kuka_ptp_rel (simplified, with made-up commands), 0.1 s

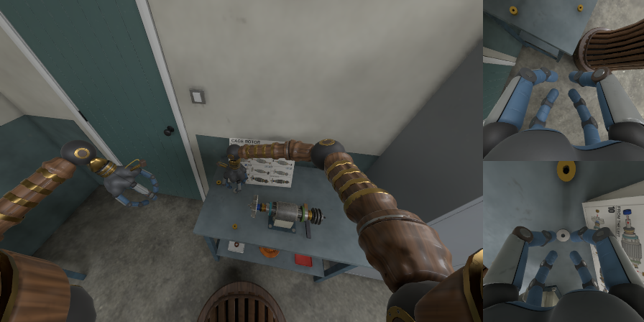R joints 13 77 -110 75 81 -67 136, 704 38 64, 0 0 -100, 34 -94 0, 46, tips 0 -33 179, 32 0 178, 0 33 179, -33 0 179. L joints 92 70 -89 120 96 -89 90, 494 400 286, 0 -43 -90, -48 -79 37, 37, tips 0 29 179, 29 0 179, 0 -28 179, -29 0 179. Torso joints 471. Base. Head 0 46. Camera 118 4 897, 69 0 -72, 0 -100 0

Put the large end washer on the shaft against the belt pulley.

R: PTP_REL {A1 -0.15, A2 -0.86, A3 -0.20, A4 -0.75, A5 -0.55, A6 0.47, A7 -0.27}
R: GRIP(45.9)
L: GRIP(37.5)
